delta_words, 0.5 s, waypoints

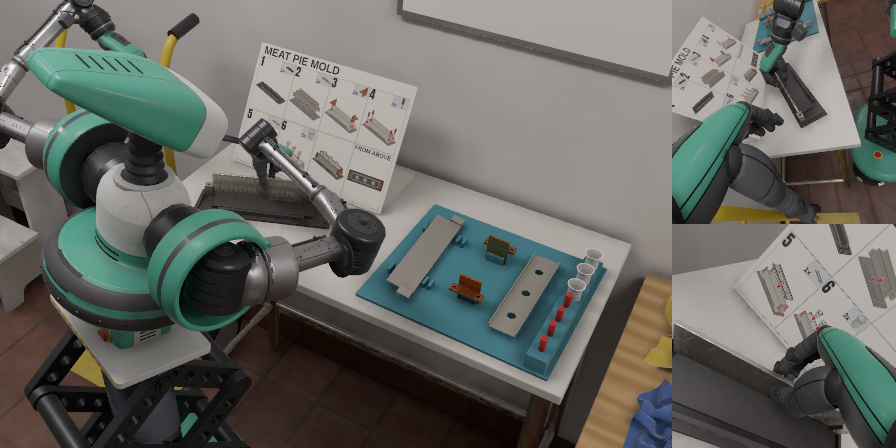R -143 1046 1444, -3 100 3, 20 -3 98, 0, tips 15 37 125, 24 52 126, 6 53 125, -10 43 56, -22 42 51. L -458 876 1540, -5 97 -24, -98 0 21, 96, tips 15 12 123, 21 -106 124, 4 -106 125, -13 -107 122, -28 -104 102. Base. Camera 1105, 1 63 78, 100 -2 0

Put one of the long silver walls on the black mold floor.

R right 1 down 5 near 1 tipaway 1 tipleft 1 close 1t501507498i499497499m500496499r500500500l501500500 L right 0 B500500500
